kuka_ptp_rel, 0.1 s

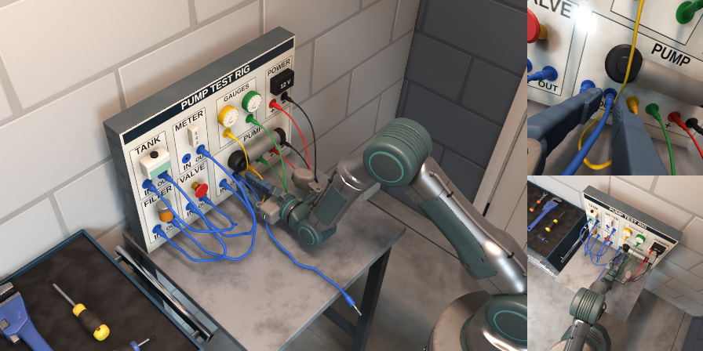R joints -13 47 114 11 -70 172, 751 125 955, 100 5 -3, 5 -100 7, 21. Torso joints 134. Base. Camera -78 804 2057, 53 -47 -71, -67 -75 0

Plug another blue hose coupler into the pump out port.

PTP_REL {A1 0.06, A2 0.16, A3 -0.51, A4 -0.04, A5 0.34, A6 -0.05}
SET_base({forward -0.3, left -0.2, turn_left 0.00})
